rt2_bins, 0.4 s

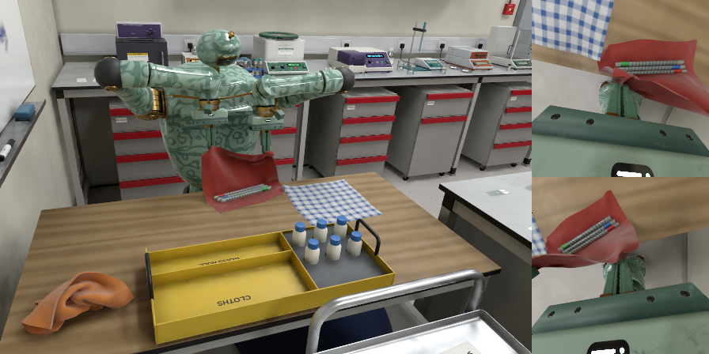R 381 -64 965, 17 0 -99, -1 -100 0, 2. L 403 123 941, 17 -1 -99, 1 -100 1, 2. Base. Camera 1590 -311 1462, -84 31 -44, 32 94 5

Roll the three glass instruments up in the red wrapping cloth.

0 132 128 130 129 126 130 248 130 128 130 127 127 130 248 128 128 128
